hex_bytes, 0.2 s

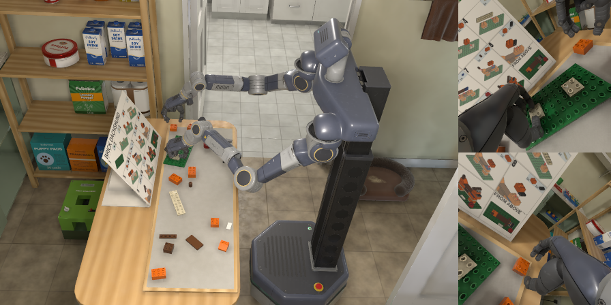R -204 1334 1679, 0 100 0, -100 0 3, 41, tips 15 19 125, 24 75 126, 6 75 125, -10 40 66, -21 39 60. L -174 1376 1464, -3 100 1, 97 3 -24, 9, tips 18 -31 105, 18 -63 107, 7 -45 63, -10 -43 56, -22 -42 51. Base. Camera 2253, 3 67 74, 100 -4 0

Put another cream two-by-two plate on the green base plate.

88280181280080080091A8008008008008008008008008008008008008008008007D881A778800800800D7980082D8038007CE800800800800800800800800800800800800800
